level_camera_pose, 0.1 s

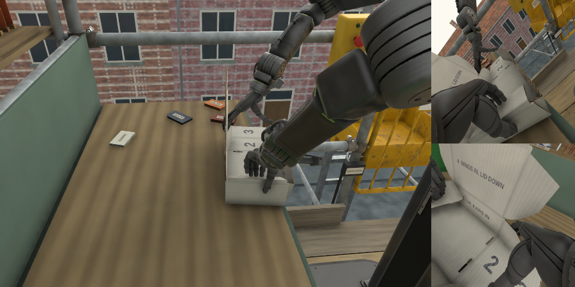R 110 484 806, 18 93 -31, -98 12 -18, 81, tips 13 -31 89, 18 111 89, 3 111 91, -11 111 88, -26 104 71. L 120 481 562, -9 100 1, 11 2 -99, 44, tips 12 -10 105, 18 -66 105, 4 -67 105, -11 -64 102, -23 -62 92. Base. Camera 559, 1 56 83, 100 -1 0
R527621452518593469402512482081t500500500i500500500m500500500r500500500l500500500 L530620391491600501511502401044t500500500i500500500m500500500r500500500l500500500 B500500500

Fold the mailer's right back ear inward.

R528623450507593465401503490081i500498502l500501499 L530621391491600501511502401040t501496500i500501500m500501500r500501499
